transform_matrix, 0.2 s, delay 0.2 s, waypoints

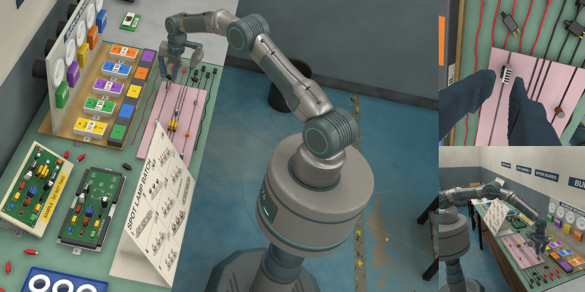R 373 -647 82, 1 1 -100, -91 41 0, 23. Base. Camera 771 1005 1523, -25 -64 -73, -96 22 15
matrix: -0.413 -0.911 0.005 0.373 -0.911 0.413 0.009 -0.647 -0.010 -0.001 -1.000 0.082; gripper: 0.023
base: 0.000 0.000 0.000

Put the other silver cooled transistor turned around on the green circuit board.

matrix: -0.355 -0.935 0.002 0.372 -0.935 0.355 0.000 -0.650 -0.001 -0.002 -1.000 0.070
base: -0.001 0.000 0.001
